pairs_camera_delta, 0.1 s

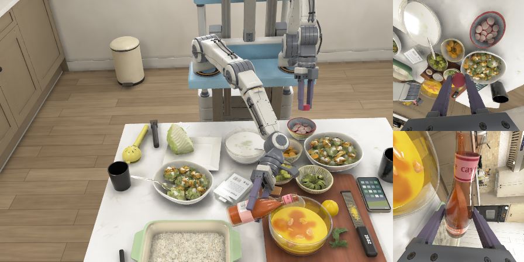R 166 234 1114, -37 78 -50, -39 -62 -68, 62. L 388 -90 1384, 2 97 23, 86 -14 49, 30. Camera 1035, -6 -78 -62

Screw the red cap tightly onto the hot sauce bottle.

R: position x=+0 y=-1 z=-1 rotation rx=-0.1 ry=-0.1 rz=+0.1 grip=-10 | L: position x=+0 y=+0 z=+0 grip=-5
